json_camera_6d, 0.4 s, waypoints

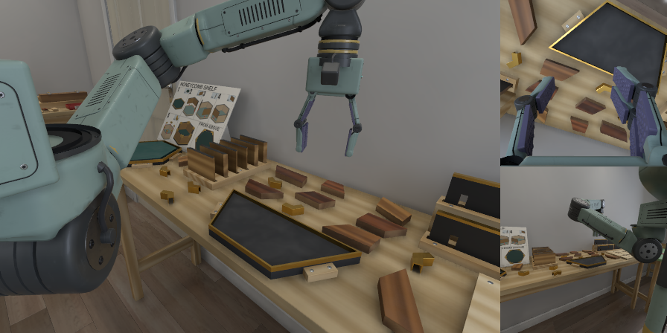R 138 -41 495, -2 93 37, -93 -16 33, 72. Camera 377, 2 -93 -38
{"arm": {"position": [0.138, -0.041, 0.495], "rotation": [-0.367, 0.337, -0.867, -0.930, -0.156, 0.333], "gripper": 0.072}}

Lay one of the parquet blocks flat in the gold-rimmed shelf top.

{"arm": {"position": [0.186, -0.015, 0.621], "rotation": [0.104, 0.375, -0.921, -0.994, 0.024, -0.103], "gripper": 0.060}}
